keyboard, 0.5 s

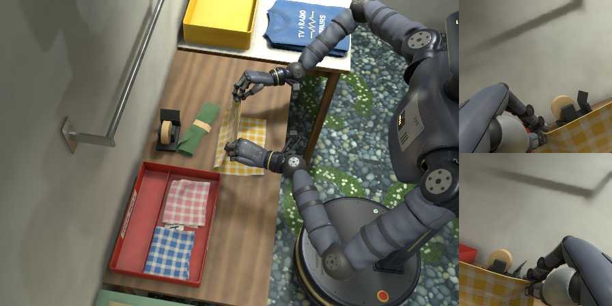R 69 1193 1003, -66 64 -40, -72 -69 9, 0, tips 14 39 126, 24 49 125, 8 51 127, -10 43 56, -22 42 51. L 43 1193 790, -60 69 40, 72 69 -9, 0, tips 14 -38 125, 24 -47 125, 7 -50 126, -10 -43 56, -22 -42 51. Base. Camera 2099, 3 84 54, 100 -3 0

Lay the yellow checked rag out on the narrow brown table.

R> d33 f31 s3 i1 j1 L> d35 f30 s4 j1
